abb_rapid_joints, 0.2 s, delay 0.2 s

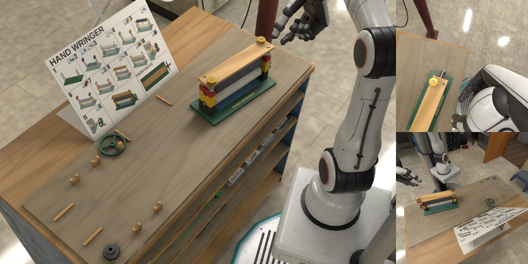R joints 65 2 94 -27 105 35, 327 -379 266, 48 50 -72, -50 -52 -69, 17, tips 22 40 177, 23 94 178, 8 62 105, -14 58 94, -31 55 85. Torso joints 410. Camera 212 754 1172, 20 -59 -78, -94 -33 1
MoveAbsJ [65.0,2.4,93.6,-26.8,104.6,35.2], vmax, fine, tool0;
g_MoveTo 16.9;
Set_thumb [21.6,39.5,176.7];
Set_index [22.9,93.7,178.4];
Set_middle [8.1,61.6,105.1];
Set_ring [-14.2,57.6,93.8];
Set_little [-30.7,55.1,84.7];
Set_torso [410.1];

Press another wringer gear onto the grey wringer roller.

MoveAbsJ [61.5,-6.3,105.9,-16.1,97.2,24.9], vmax, fine, tool0;
g_MoveTo 17.1;
Set_thumb [21.5,39.1,176.4];
Set_index [22.8,93.8,178.4];
Set_middle [7.5,61.7,105.1];
Set_ring [-14.3,57.7,93.3];
Set_little [-29.9,55.0,84.6];
